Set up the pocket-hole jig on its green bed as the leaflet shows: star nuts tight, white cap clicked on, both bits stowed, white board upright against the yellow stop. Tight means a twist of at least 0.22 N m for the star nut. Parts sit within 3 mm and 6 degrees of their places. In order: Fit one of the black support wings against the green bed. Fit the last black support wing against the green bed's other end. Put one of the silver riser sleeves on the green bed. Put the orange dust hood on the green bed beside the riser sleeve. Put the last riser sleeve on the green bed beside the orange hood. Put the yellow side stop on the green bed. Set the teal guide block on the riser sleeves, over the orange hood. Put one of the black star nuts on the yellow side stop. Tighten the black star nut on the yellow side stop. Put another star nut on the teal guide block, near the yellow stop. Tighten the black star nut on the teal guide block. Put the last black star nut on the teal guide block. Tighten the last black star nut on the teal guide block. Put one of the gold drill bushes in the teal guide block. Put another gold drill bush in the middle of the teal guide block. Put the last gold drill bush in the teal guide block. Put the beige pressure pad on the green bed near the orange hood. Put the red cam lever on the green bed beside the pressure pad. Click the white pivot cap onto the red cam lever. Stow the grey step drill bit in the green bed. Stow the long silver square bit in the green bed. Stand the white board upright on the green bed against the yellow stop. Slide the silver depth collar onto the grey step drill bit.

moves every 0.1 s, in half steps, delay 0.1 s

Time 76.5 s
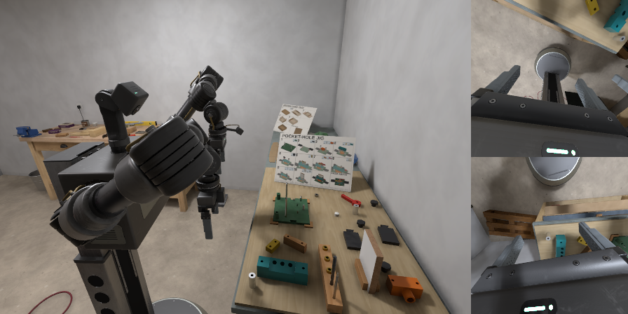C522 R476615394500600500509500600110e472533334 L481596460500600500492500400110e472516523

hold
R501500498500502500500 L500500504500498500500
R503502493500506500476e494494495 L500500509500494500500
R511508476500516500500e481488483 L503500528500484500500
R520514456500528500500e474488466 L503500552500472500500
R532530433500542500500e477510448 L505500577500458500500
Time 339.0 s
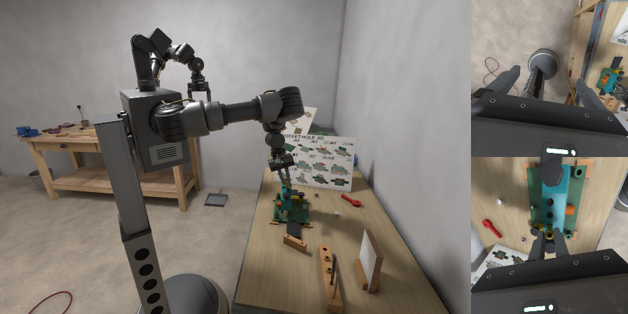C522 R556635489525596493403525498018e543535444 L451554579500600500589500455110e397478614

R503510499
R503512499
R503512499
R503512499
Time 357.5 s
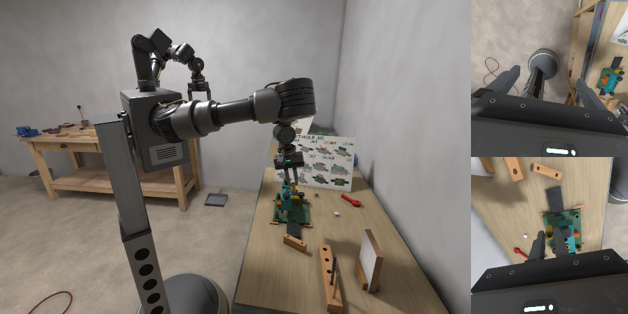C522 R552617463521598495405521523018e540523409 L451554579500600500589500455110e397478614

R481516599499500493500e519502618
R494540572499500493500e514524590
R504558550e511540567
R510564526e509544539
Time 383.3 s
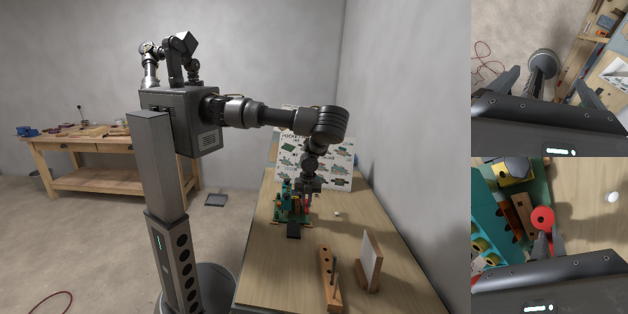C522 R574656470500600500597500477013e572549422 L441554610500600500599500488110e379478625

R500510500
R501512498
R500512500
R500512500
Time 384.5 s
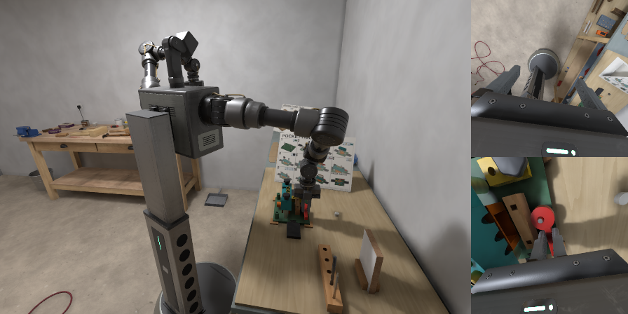C522 R574663470500600500597500477013e573551426 L441554610500600500599500488110e379478625

hold
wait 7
R500500500500500500510
R500500500500500500505
hold
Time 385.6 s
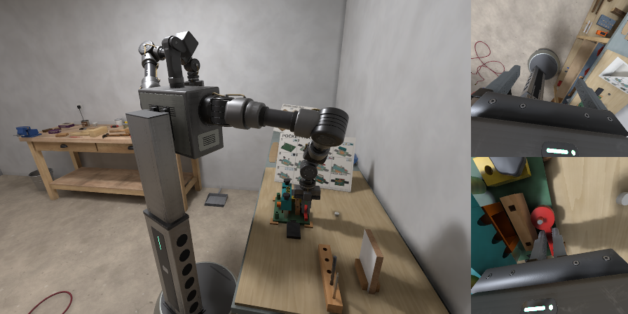C522 R574664470500600500597500477015e573551426 L441554610500600500599500488110e379478625

hold
R498498499
R498488499
R500476500
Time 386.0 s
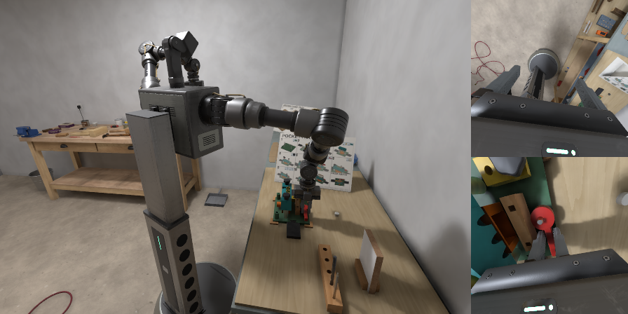C522 R574663470500600500597500477018e573551425 L441554610500600500599500488110e379478625

R506454501500508500500
R514444498500520500500
R536450499500544500500
R556470497500570500500
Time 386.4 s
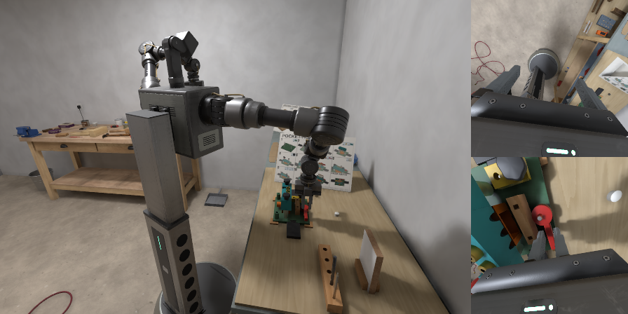C522 R576655470500600500595500469018e571548421 L441554610500600500599500488110e379478625

R580488497500596500500
R594498497500614500532
R600500497500620500500
R596500497500618500500
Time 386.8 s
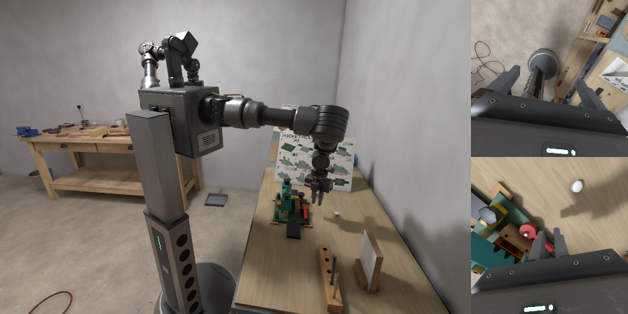C522 R593653470500600500550500413023e573548424 L441554610500600500599500488110e379478625

R583498496500604500500e518500532
R570500497500590500500e515498531
R555504499501568498500
R540514499499550497500
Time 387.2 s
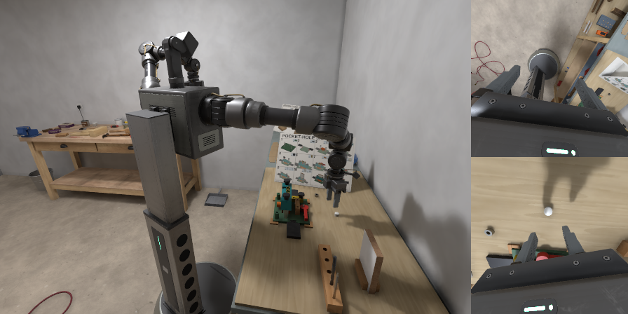C522 R607653469500600501491501400050e576549430 L441554610500600500599500488110e379478625

R522530499498528499500
R512538499500516500500
R504534500500506500500
R501522498
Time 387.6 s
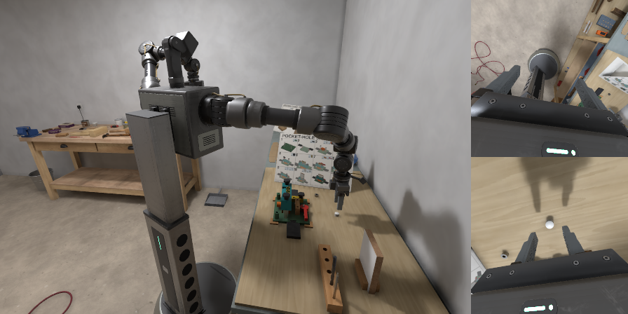C522 R610658469500600500477500403050e577551434 L441554610500600500599500488110e379478625

hold
hold
hold
R500504500
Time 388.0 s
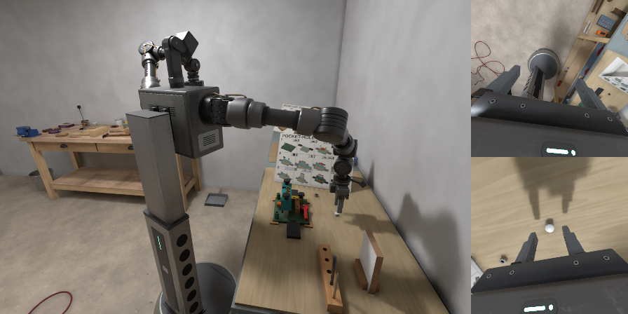C522 R610660469500600500477500403050e577552434 L441554610500600500599500488110e379478625

R500510500
R499524497
R498532499500500500482
R498536499
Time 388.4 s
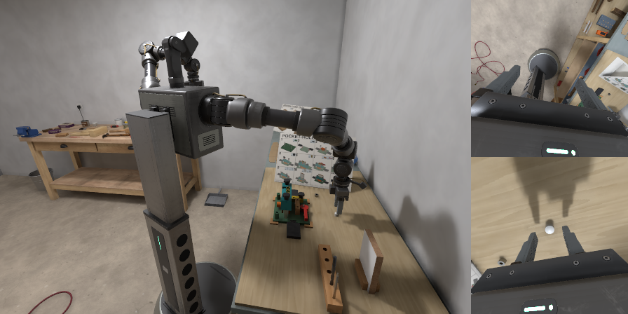C522 R610665469500600500477500403050e578554436 L441554610500600500599500488110e379478625

R500530500
R500520500
R500510500
hold
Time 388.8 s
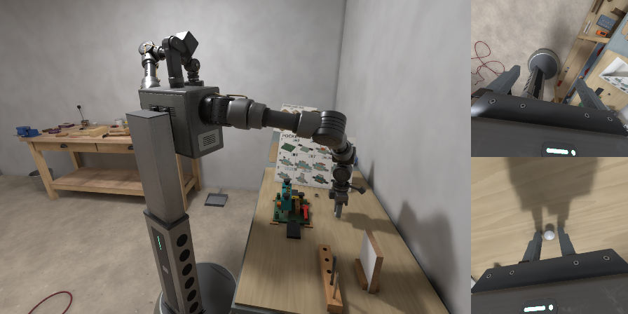C522 R610669469500600500477500403032e578556438 L441554610500600500599500488110e379478625

hold
R500500500
R500500500500500500468
hold
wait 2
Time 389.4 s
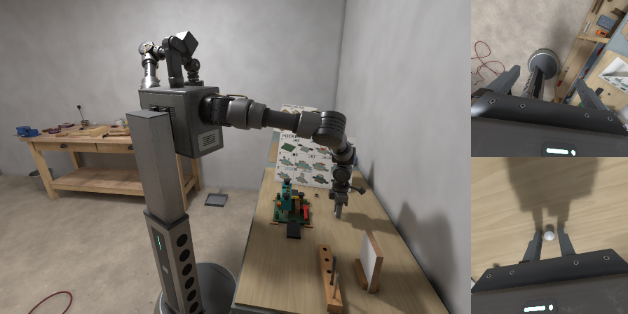C522 R610669469500600500477500403019e578556438 L441554610500600500599500488110e379478625

hold
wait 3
R500490500
R498478499
R495450502
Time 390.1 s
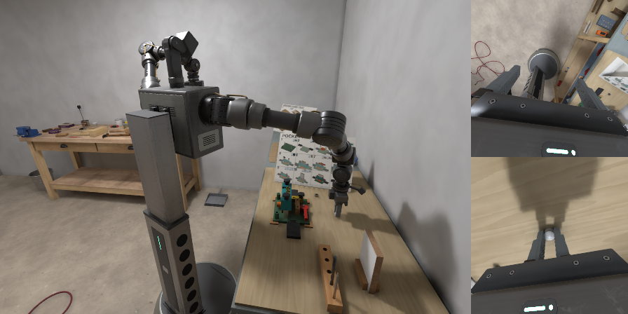C522 R610667469500600500477500403019e578555437 L441554610500600500599500488110e379478625

R483428503
R459422512
R433434518
R404460527
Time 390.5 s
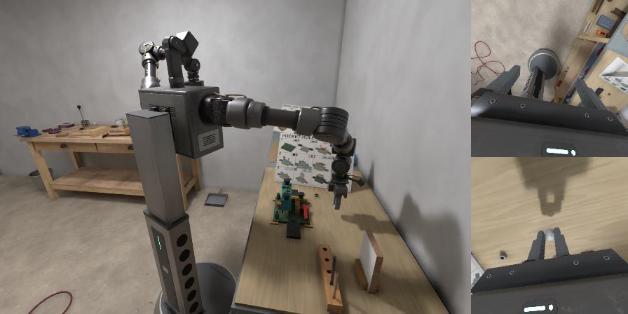C522 R604654470501600500477500403019e575549429 L441554610500600500599500488110e379478625

R391482532
R387498532
R396500530e502496501
R415502523
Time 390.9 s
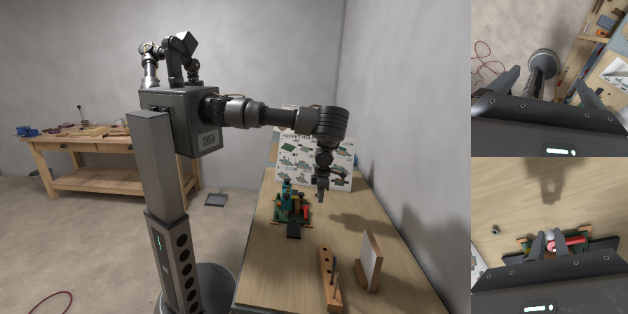C522 R586652475501600500477500403019e574549426 L441554610500600500599500488110e379478625

R436502519
R460510510
R477514507
R490514502
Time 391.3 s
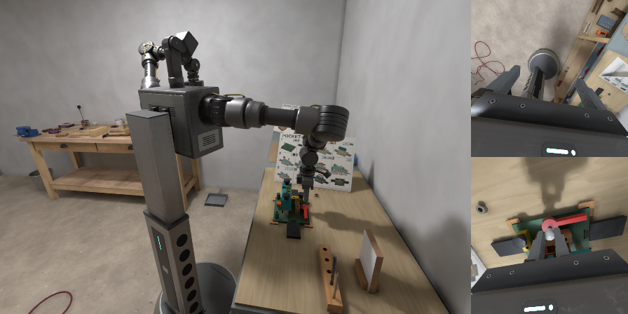C522 R575653478500600500477500403019e575549428 L440554610500600500599500488110e379478625

R497508501
hold
hold
hold
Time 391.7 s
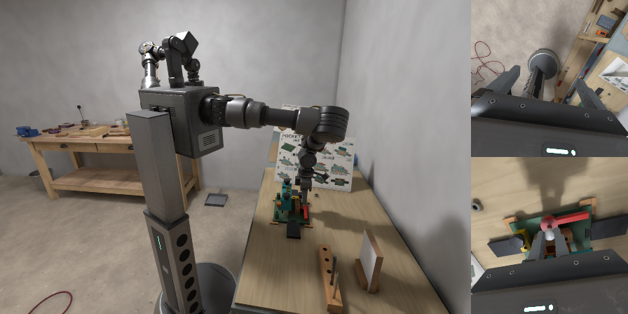C522 R574654479500600500477500403019e575550428 L441554610500600500599500488110e379478625

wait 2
R500504500
R500508500
R500512500
R500512500
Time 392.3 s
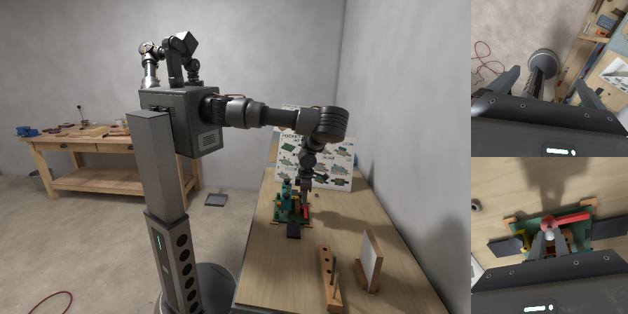C522 R574656479500600500477500403019e575550429 L441554610500600500599500488110e379478625

R500512500500502500500
R500510500
R500508500
R500508500
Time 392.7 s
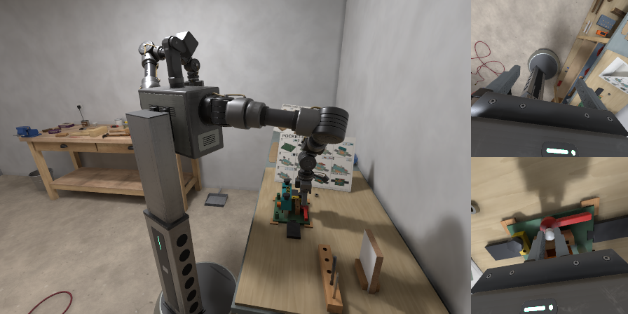C522 R574658479500600500476500403019e575551430 L441554610500600500599500488110e379478625

R500508500
R500510500
R500510500
R500510500
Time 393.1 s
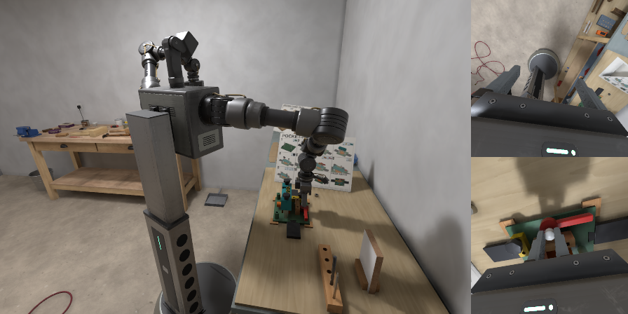C522 R574659479500600500476500403019e576552430 L441554610500600500599500488110e379478625

R500510500
R500510500
R498510499
R498512499
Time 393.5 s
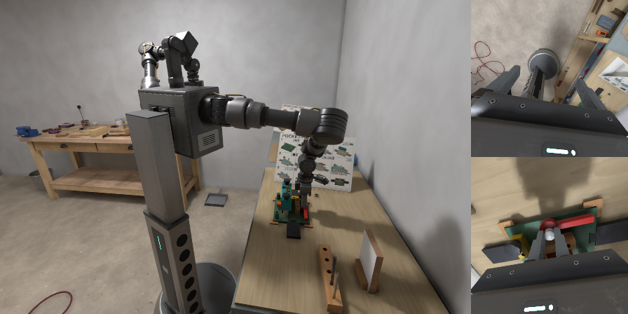C522 R574660479500600500476500403019e576552431 L440554610500600500599500488110e379478625

R500510500
R502502501
R500502500500500500500
hold
hold
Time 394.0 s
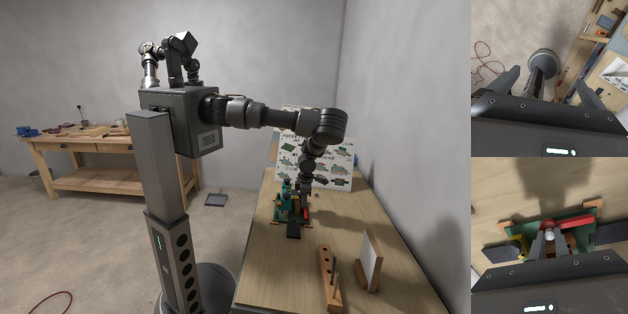C522 R574660479500600500477500403019e576552431 L441554610500600500599500488110e379478625

hold
hold
R500498500
R500496500
hold
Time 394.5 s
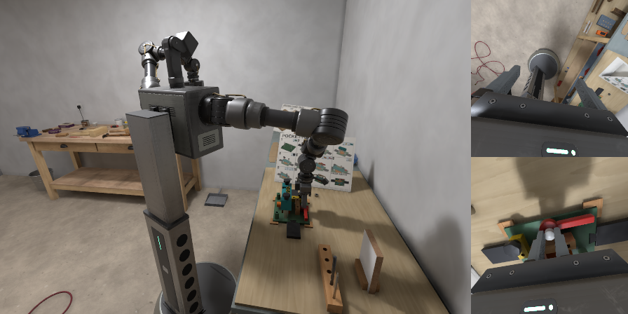C522 R574660479500600500477500403019e576552430 L441554610500600500599500488110e379478625

R500494500
hold
hold
R498498499
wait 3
R500500500
hold
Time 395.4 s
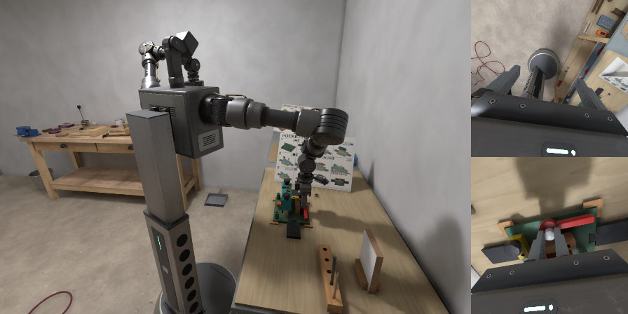C522 R574660479500600500476500403019e576552430 L441554610500600500599500488110e379478625

hold
hold
R500500500500500500515
hold
hold
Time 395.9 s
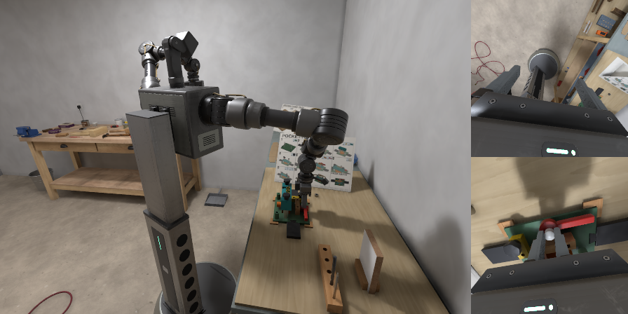C522 R574660479500600500476500403026e576552430 L441554610500600500599500488110e379478625

hold
hold
R498486499
R498464499
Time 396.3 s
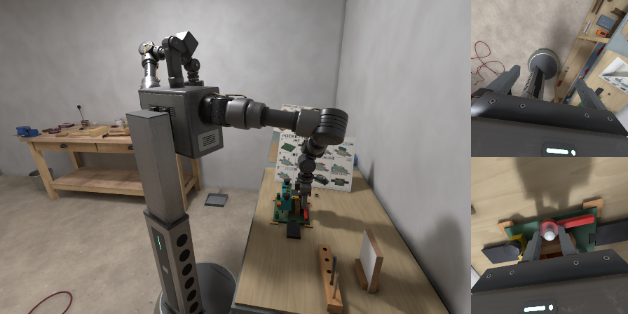C522 R574660479500600500476500403034e575552430 L441554610500600500599500488110e379478625

R500442500
R500430500500500500506
R500438500
R500460500
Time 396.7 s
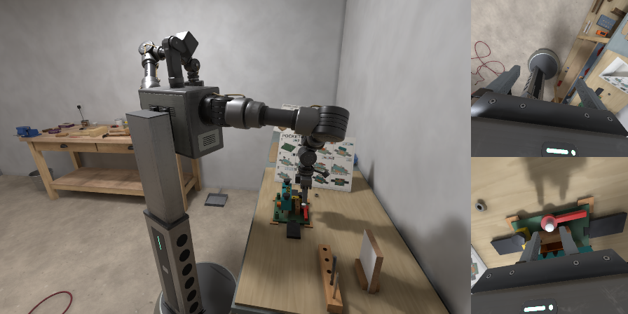C522 R574648478501600500476501403040e574548426 L441554610500600500599500488110e379478625

R500482500
hold
hold
hold
